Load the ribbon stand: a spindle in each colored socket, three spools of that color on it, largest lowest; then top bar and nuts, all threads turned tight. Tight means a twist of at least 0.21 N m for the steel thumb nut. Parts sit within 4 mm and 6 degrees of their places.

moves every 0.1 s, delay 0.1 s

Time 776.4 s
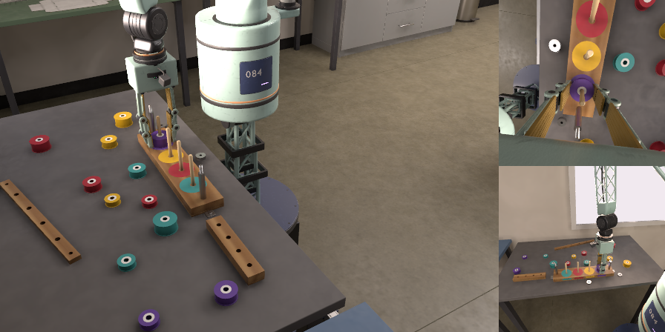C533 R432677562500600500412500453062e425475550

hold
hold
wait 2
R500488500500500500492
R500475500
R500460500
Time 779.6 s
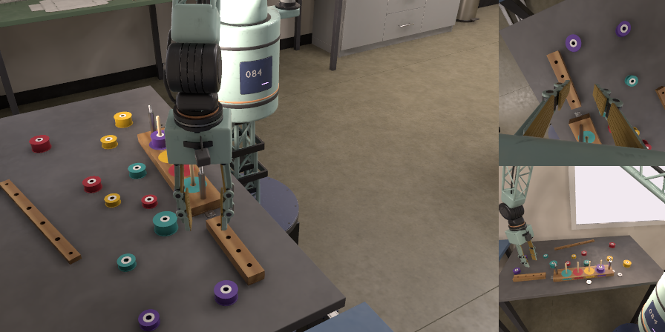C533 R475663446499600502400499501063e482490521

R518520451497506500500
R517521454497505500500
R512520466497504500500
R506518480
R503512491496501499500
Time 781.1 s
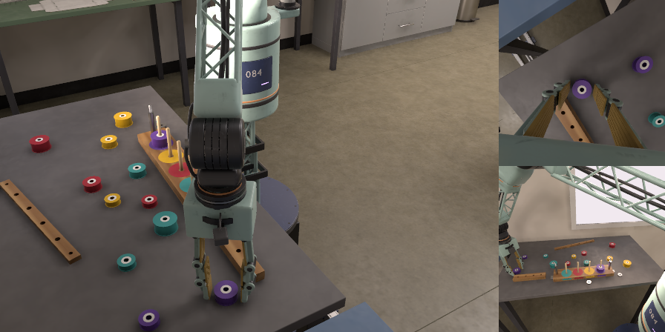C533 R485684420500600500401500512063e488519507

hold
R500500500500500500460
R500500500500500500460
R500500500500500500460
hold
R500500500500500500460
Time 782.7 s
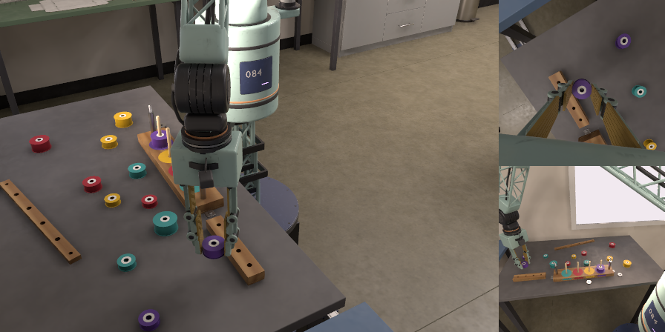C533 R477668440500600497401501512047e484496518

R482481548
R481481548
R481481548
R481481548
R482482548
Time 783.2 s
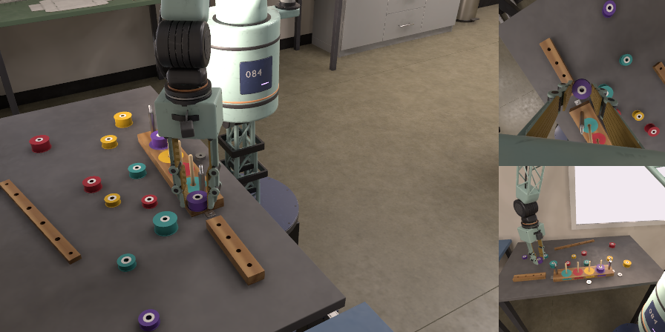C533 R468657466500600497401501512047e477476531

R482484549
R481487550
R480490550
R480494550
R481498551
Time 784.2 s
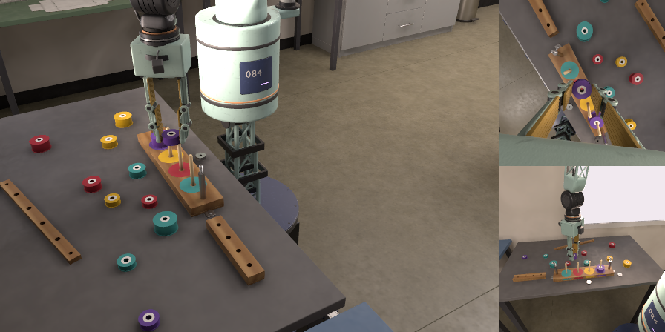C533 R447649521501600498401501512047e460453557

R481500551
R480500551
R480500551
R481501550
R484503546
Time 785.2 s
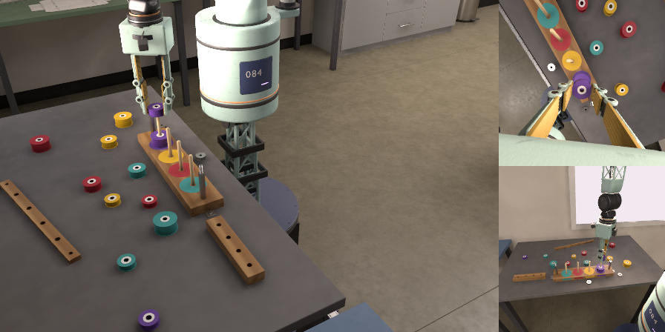C533 R432652562500600500401500512047e439450572

R500500500
R500501500
R500504500
R500509500
R500517500
R500523500
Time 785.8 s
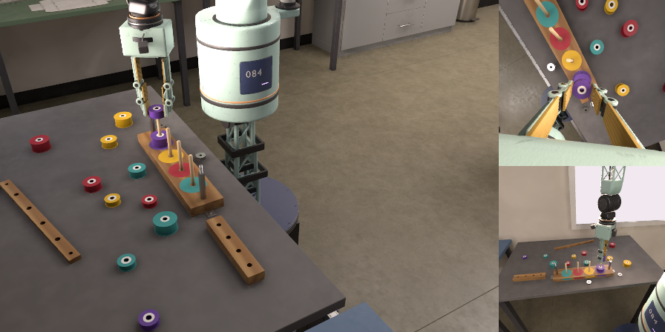C533 R432654562500600500401500512047e437452570

R499529499
R500531500
R500525500
R500515500
R500506501
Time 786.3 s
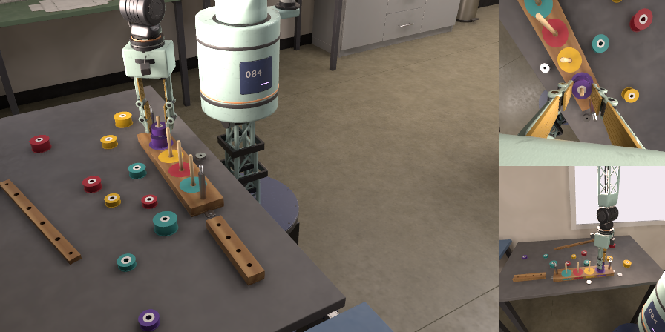C533 R432669562500600500401500512047e429466557

hold
hold
hold
R500501500500500500515
hold
hold
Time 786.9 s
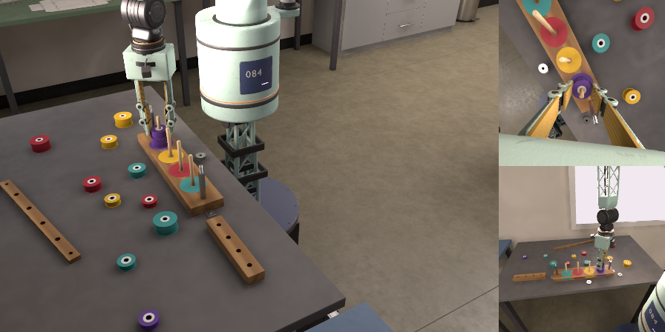C533 R432670562500600500401500512047e428467556

hold
hold
hold
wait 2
R500488500500500500492
R500475499
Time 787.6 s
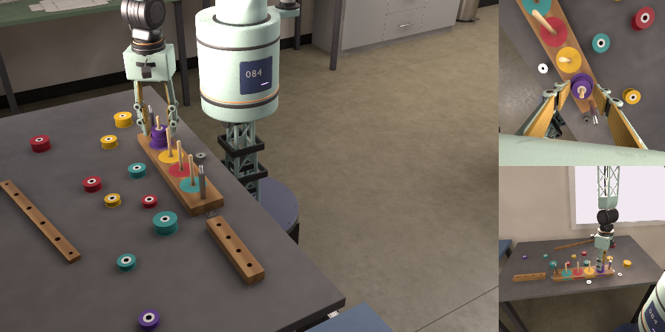C533 R432670562500600500401500512063e428468556

R501463497
R501460491501499500500
R503469475501497500500
R504484459501495500500
R505496447501494500500
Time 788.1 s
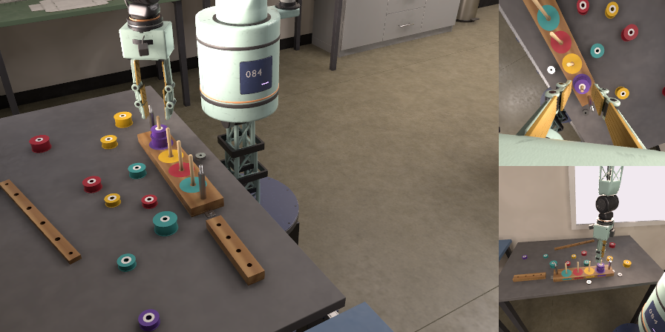C533 R433653557500600499401500510055e440451569

R506499444500494500500
R507501444499494499500
R506503443498493499500
R506504444498493500500
R507505443498494500500
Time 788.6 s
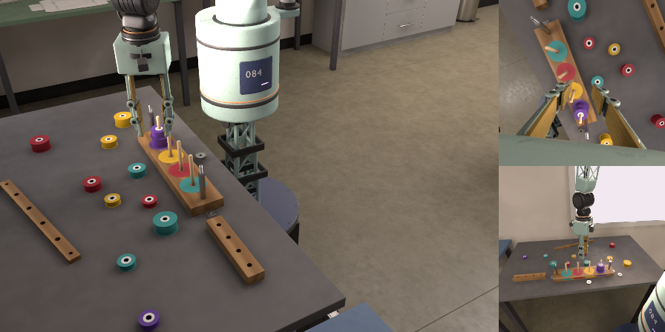C533 R436652525500600502400500497055e451456557

R506509444498494499500
R505511445498494499500
R506511445497494500500
R507512444497494500500
R506512445497494500500
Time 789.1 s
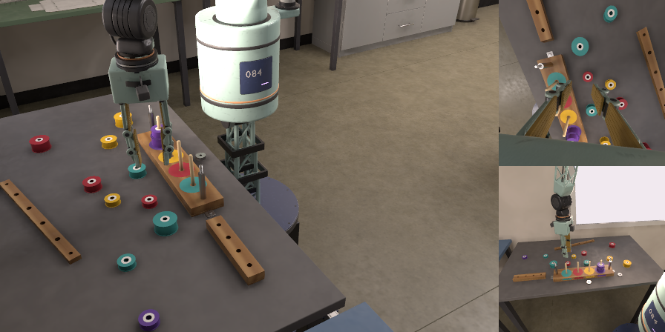C533 R438656498500600502401500487055e455466545

R506512445498494500500
R506512445497494500500
R506512444497494500500
R505512445497494500500
R505512445497494500500
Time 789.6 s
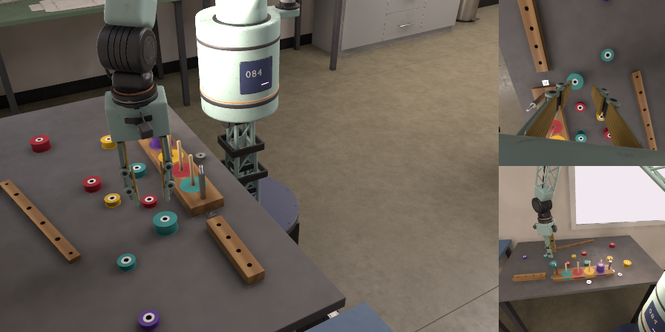C533 R442662468500600502403500476055e459481531

R506512445497493500500
R506512445497493500500
R505513445497494500500
R505513444497494500500
R506512444497494500500
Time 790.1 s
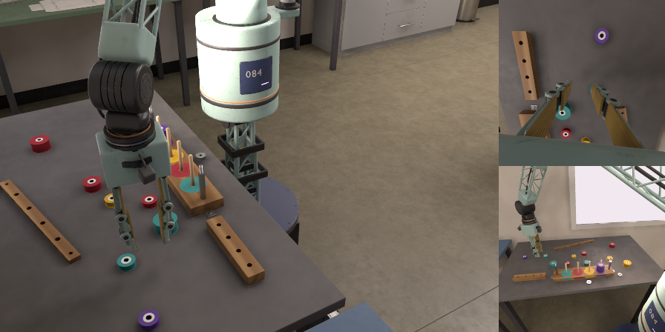C533 R444668439500600503406501465055e462500518

R506512445497494500500
R505513447496494500500
R505514451496495500500
R504516463497496500500
R502516477
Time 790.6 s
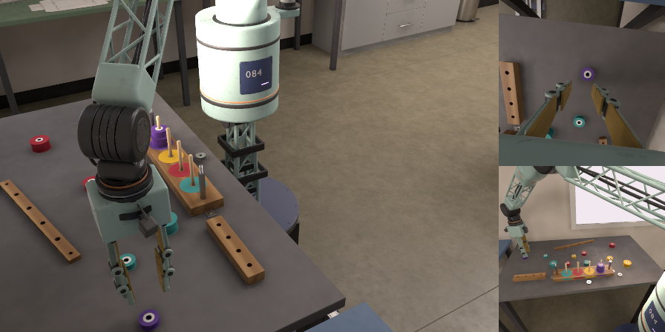C533 R447674410500600503411502455055e465526507

R500511490
hold
hold
R499506500
R500514500
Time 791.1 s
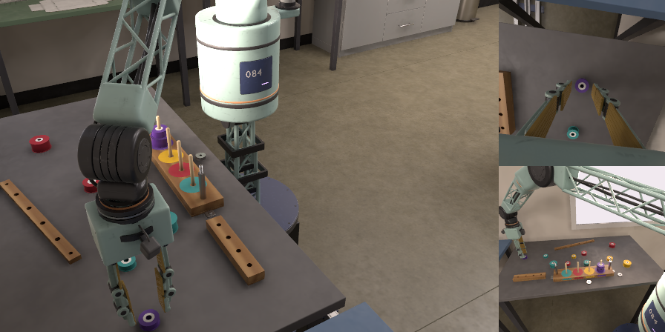C533 R448678404500600501412501453055e466534504

R500517500
R500514500
R500507500
R500503500
hold
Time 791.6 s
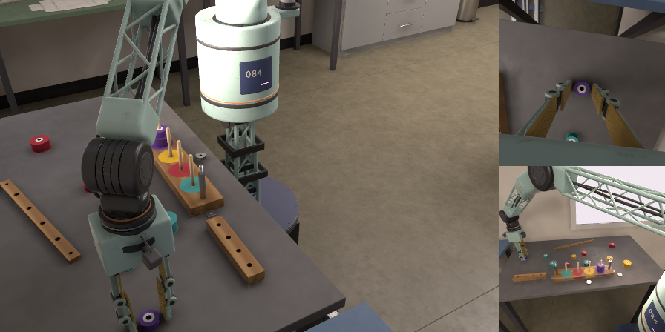C533 R448684404500600501412500453055e465538503

hold
R500501500500500500460
R500500500500500500460
R500500500500500500460
R500500500500500500460
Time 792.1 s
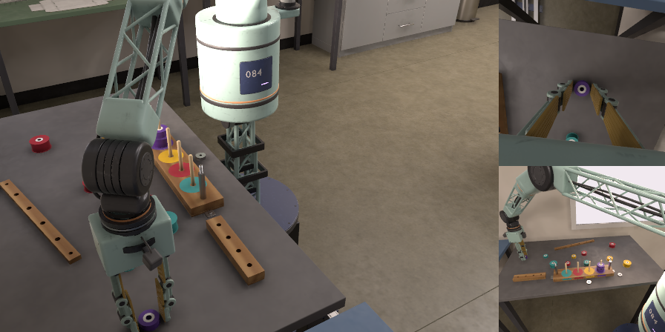C533 R448684404500600500412500453043e465538503

R500500500500500500490
R500500500500500500490
R500498500500500500490
R500491502
R499483508
R497481523
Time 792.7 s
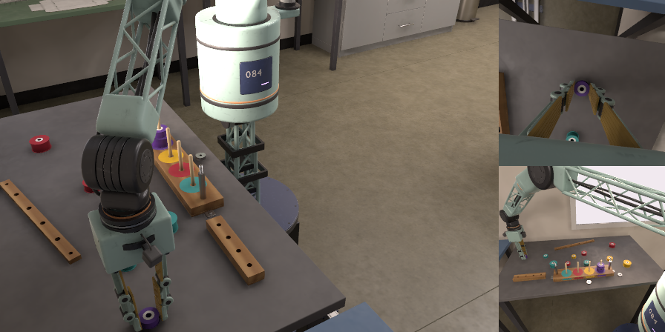C533 R448682405500600500412500453039e465536504

R496485538
R495488549
R495487554
R494487555
R494487555
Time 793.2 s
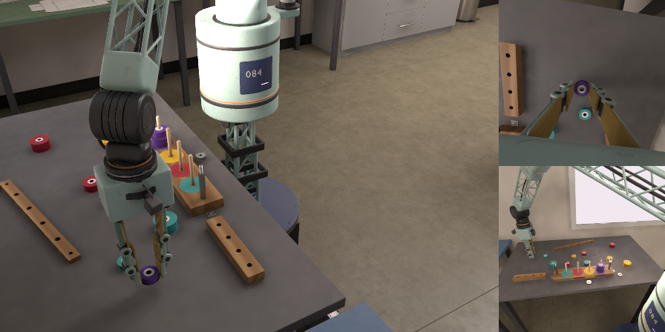C533 R445674428500600497412498453039e463511513

R494488554
R494488555
R495489554503499500500
R495489554
R494489554
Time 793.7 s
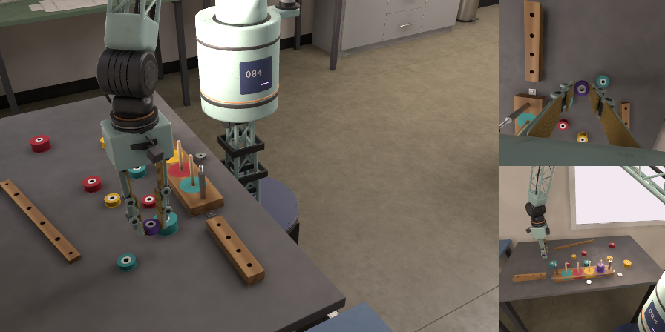C533 R443668458500600497412498453039e460489525

R494488555
R494488555
R494489554
R494489553
R494489554
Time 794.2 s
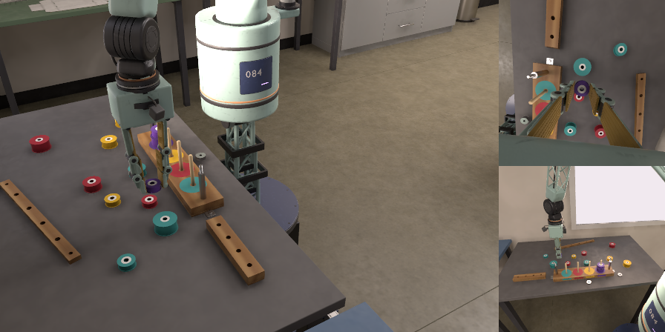C533 R439662488500600497412498453039e456473539

R494489554
R494489554
R495489554
R495489554
R494489554
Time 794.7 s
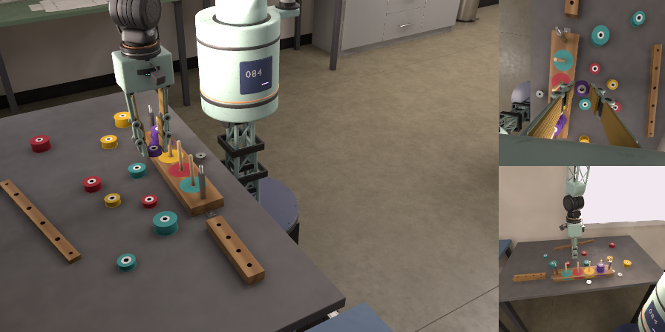C533 R437655517500600497412498453039e451460553

R494490554
R494492555
R494494554
R494495553
R495496549
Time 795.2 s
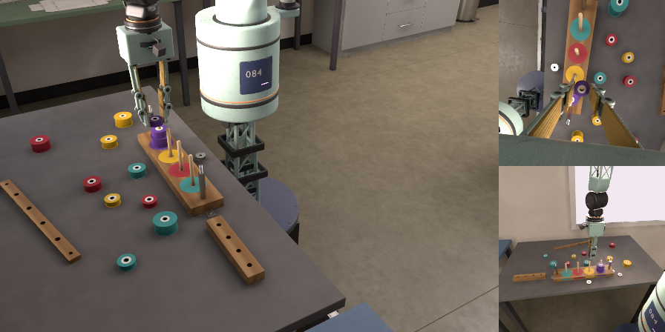C533 R433650550499600498412498453039e443449569

R497502537
R498507523
R499507509
hold
hold
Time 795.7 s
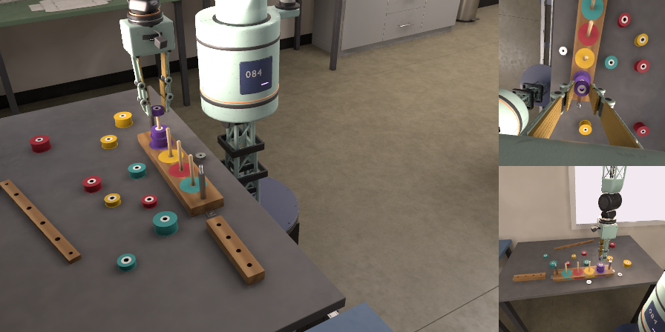C533 R432652562500600500412500453039e439450572

hold
hold
hold
R500504500
R500508500
R499512500
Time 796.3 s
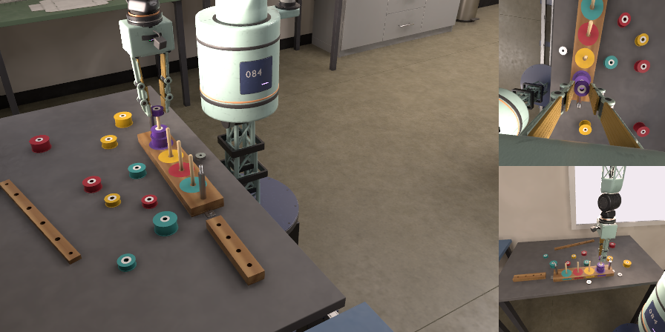C533 R432652562500600500412500453039e438450571

R500514500
R500519500
R500522500
R500518500
R500511500
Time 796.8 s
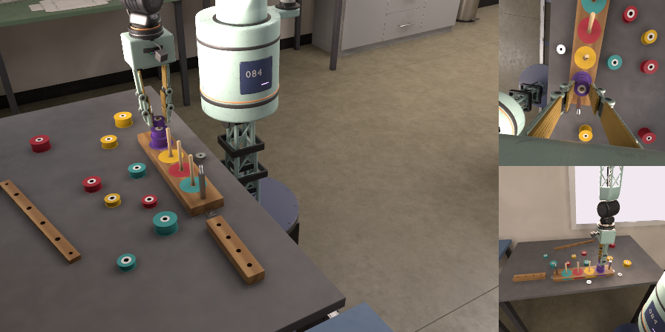C533 R432662562500600500412500453039e433459563

hold
R500501500
hold
hold
hold
R500501500500500500514
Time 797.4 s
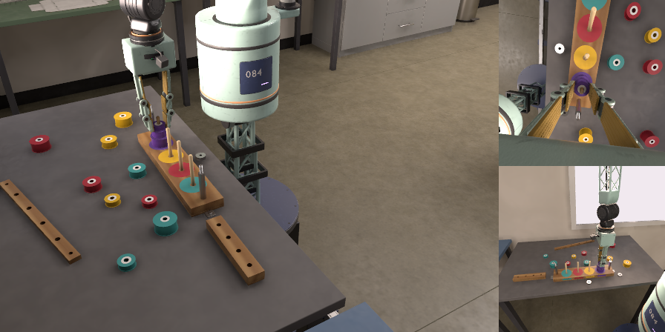C533 R432664562500600500412500453039e431462561

hold
hold
hold
hold
hold
R500488500500500500518
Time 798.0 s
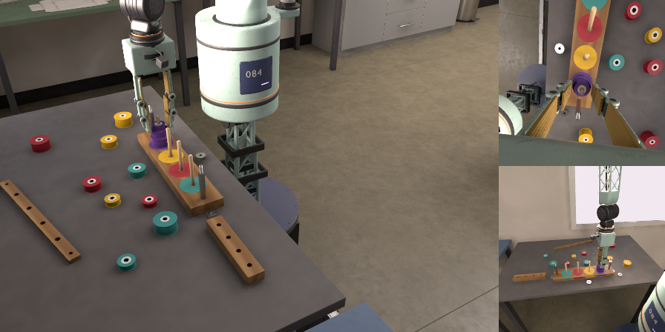C533 R432665562500600500412500453053e431462560

R499476501
R494468506
R486469511
R474478521
R465490531
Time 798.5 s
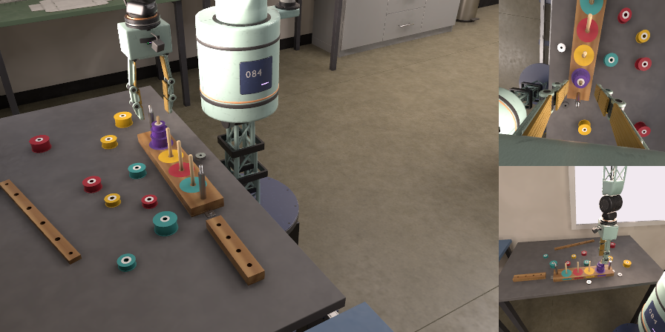C533 R428651565500600499412499453071e433448577

R459501536
R460505538
R464512537
R465520535
R468525535
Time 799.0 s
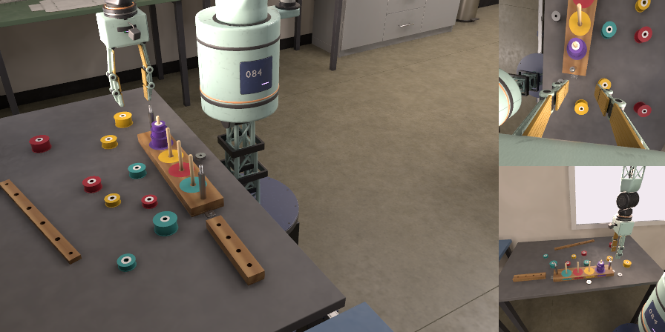C533 R411654583500600499412500453071e415452588

R470528537
R476530536
R480529534
R486525524
R492521513
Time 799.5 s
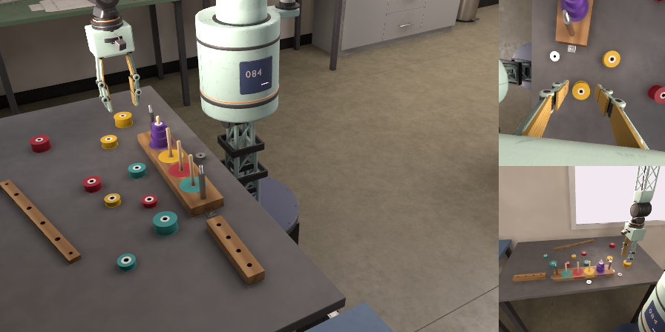C533 R397669603502600499412501452071e388466600

R497512505
hold
hold
hold
hold
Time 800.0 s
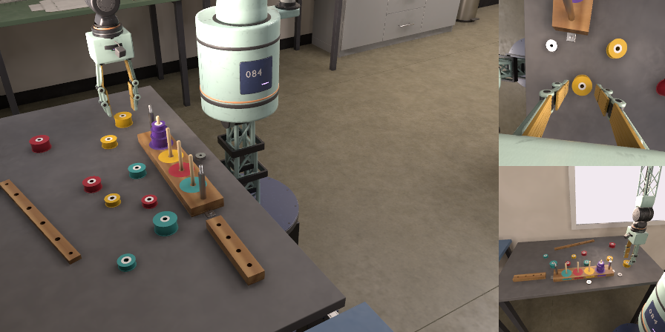C533 R394674607500600500412500453071e382472600

hold
R500510500
R500520500
R499524500
R500521500
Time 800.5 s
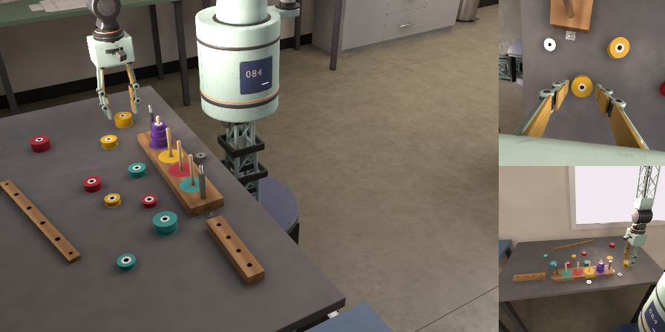C533 R394679607500600500412500453071e379477598

R501512500
R500504500
hold
R500500500
hold
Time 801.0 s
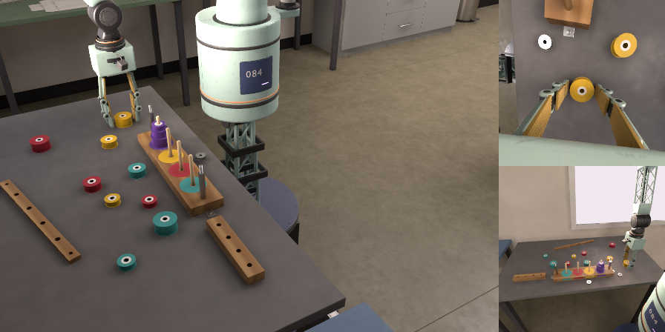C533 R394684607500600500412500453071e375484596

hold
R500500500500500500460
R500500500500500500460
R500500500500500500460
hold
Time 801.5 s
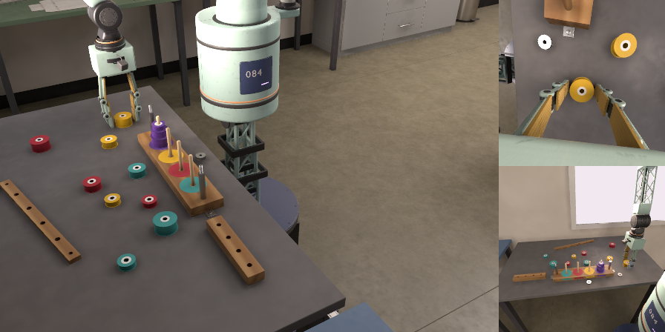C533 R394684606500600500412500453066e375484596

R500500500500500500460
R500500500500500500490
R501494499500500500490
R501484498500500500490
R506474490
R512468477
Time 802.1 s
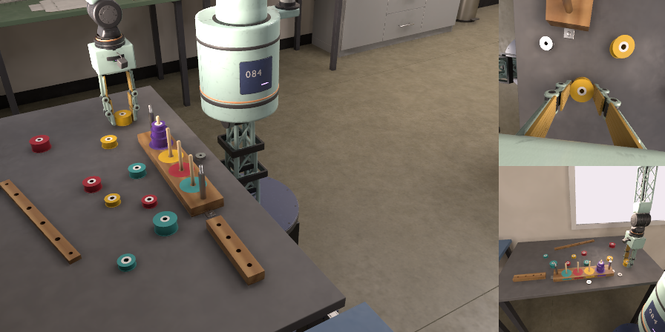C533 R395681606500600500412500453056e377480597

R518465468
R520464465
R521465465
R521464465
R520467468
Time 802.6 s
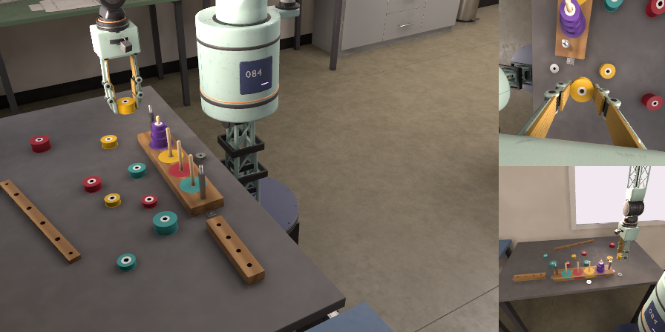C533 R404663590499600501412499453056e403460588

R517472473
R515481475
R516489475
R522496470
R529499463
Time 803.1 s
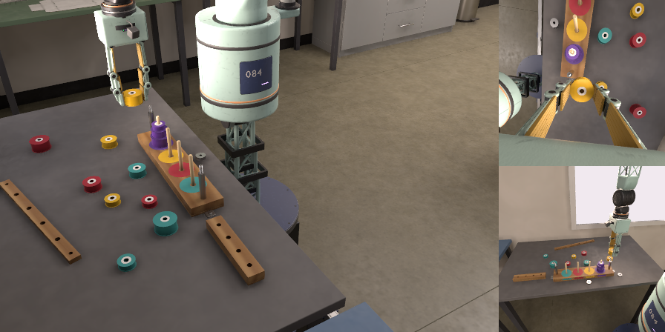C533 R414650575500600500412500453056e424448586

R534499458
R536499457
R537499460
R537499462
R532503469
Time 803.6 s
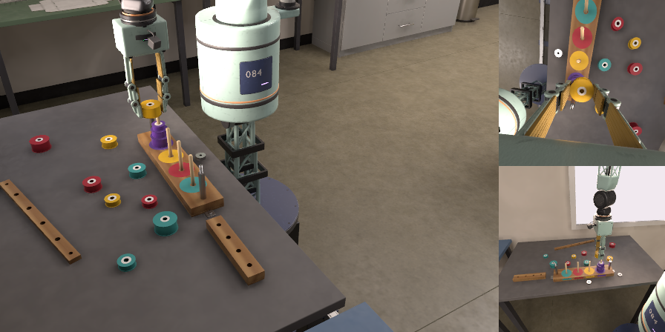C533 R431649554499600501412500452056e442449571

R523509479
R512510489
hold
hold
hold
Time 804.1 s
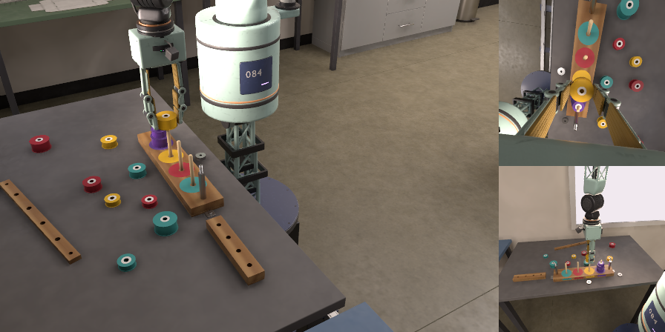C533 R441652544500600500412500453056e450451563

hold
R500505500
R500510499
R500515499
R500519500
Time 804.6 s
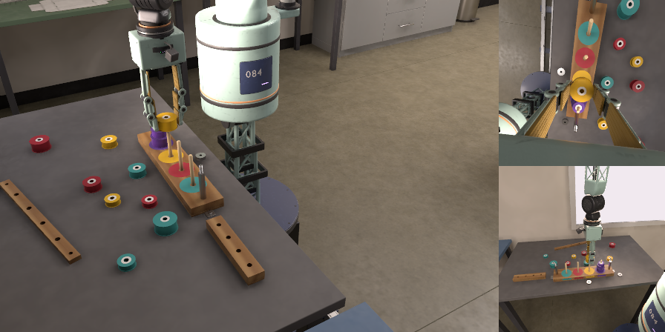C533 R441654544500600500412500453056e449453561

R500529500
R500537500
R500538500
R500533501
R500523500
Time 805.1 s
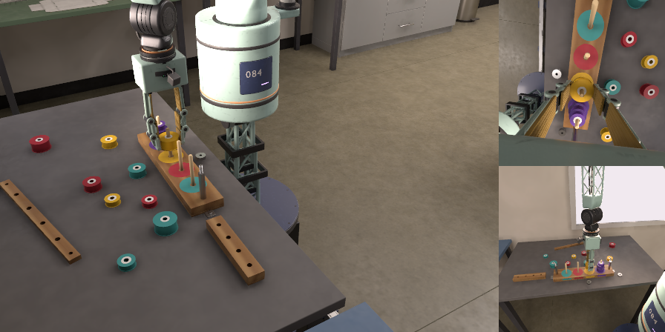C533 R441670544500600501412501453056e443468548

R500514500
hold
R500502500
hold
hold
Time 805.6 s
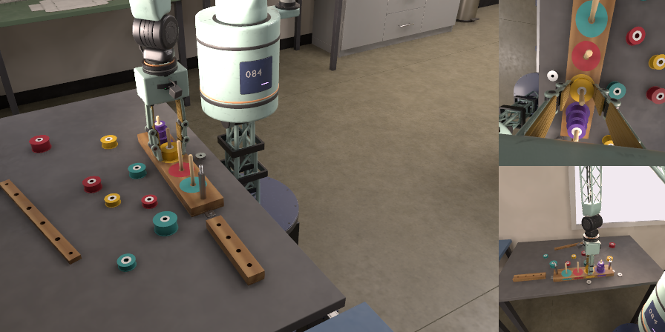C533 R441677544500600500412500453056e441475543

R500501500500500500515
hold
hold
hold
hold
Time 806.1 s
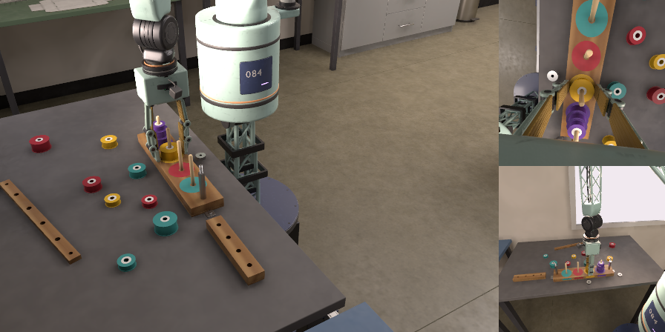C533 R441678544500600500412500453071e441475542

hold
R500489500500500500492
R500475500
R501460501
R499453501
R492454504
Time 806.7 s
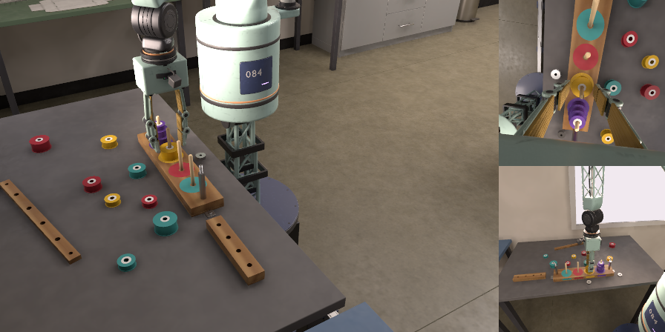C533 R442665544500600499412500453063e446460554

R483462509
R469479516
R458493523
R451501526
R451505527
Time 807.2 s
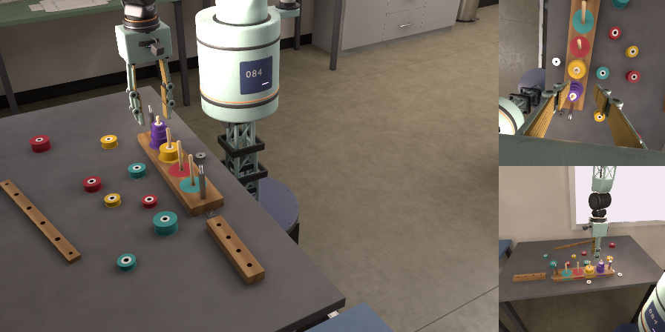C533 R427652552500600499412500453063e435451572

R453512526
R455521525
R458529523
R460533521
R463534520
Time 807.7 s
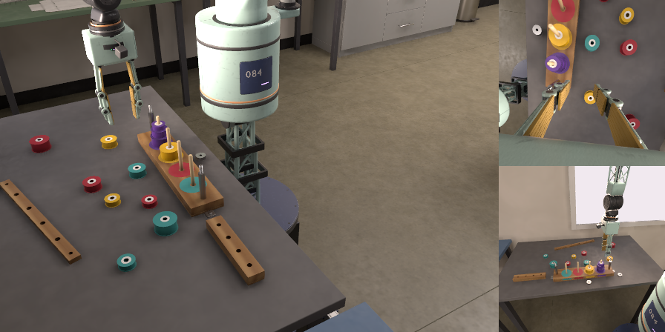C533 R405660564501600500412501453063e416459577

R467531517
R477526511
R486520506
R494510502
hold
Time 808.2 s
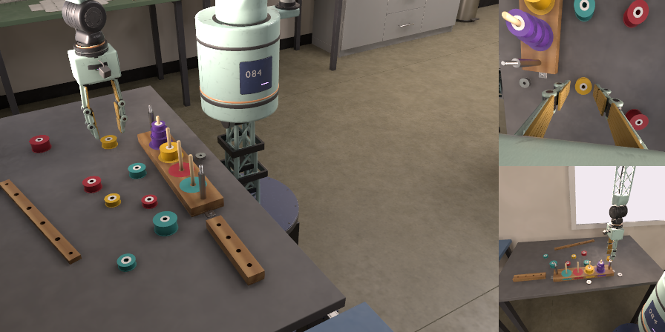C533 R391676572501600500412501453063e397474577

hold
hold
R499508499
R499515500
R499519500
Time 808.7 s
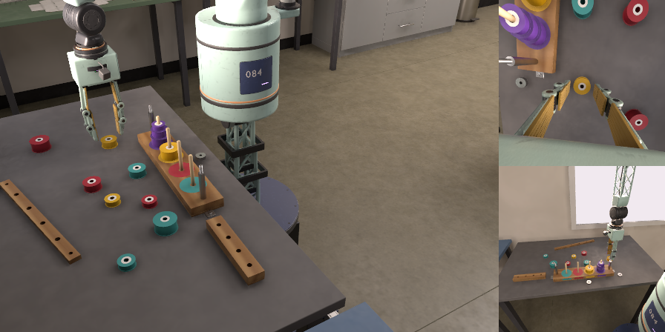C533 R390677572500600500412500453063e395475577

R500517500
R501510500
hold
hold
R500500500
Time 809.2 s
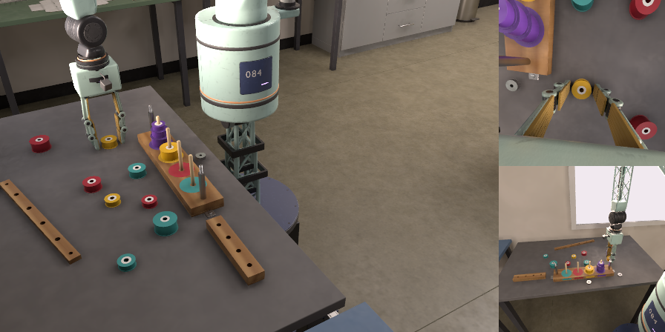C533 R390684572500600500412500453063e392481573

hold
R500500500
R500500500500500500460
R500500500500500500460
R500500500500500500460
